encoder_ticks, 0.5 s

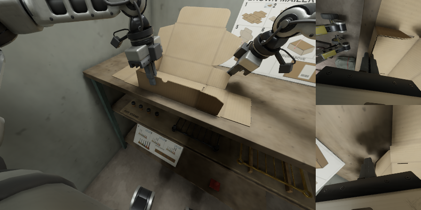R joints 113 27 -115 77 -69 55 -31, 599 -96 42, 36 30 -89, -92 29 -27, 0. L joints 115 47 -102 104 -67 81 -46, 432 157 57, 3 -22 -98, 98 -18 7, 2. Torso joints 242. Base. Head 20 45. Camera 116 28 278, 67 24 -70, 34 -94 0
3338,2356,744,2920,1265,2673,1693,0,3352,2587,891,3232,1291,2974,1527,2,242,0,0,2048,2273,2558

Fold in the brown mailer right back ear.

3418,2394,723,3125,1199,2644,1865,0,3351,2587,891,3233,1291,2973,1527,0,242,0,0,2048,2272,2557
